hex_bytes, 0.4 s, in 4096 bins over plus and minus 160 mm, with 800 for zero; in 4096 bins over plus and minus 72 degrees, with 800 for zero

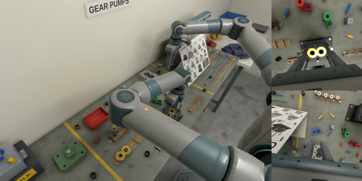R 259 606 897, 0 100 0, -63 0 -77, 34. L 226 691 555, 0 100 0, 66 0 75, 87. Base. Camera 777, 3 69 72, 100 -4 0

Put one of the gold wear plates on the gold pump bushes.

800800800800800800BCD7FE7FF8197F58048003BC800800800
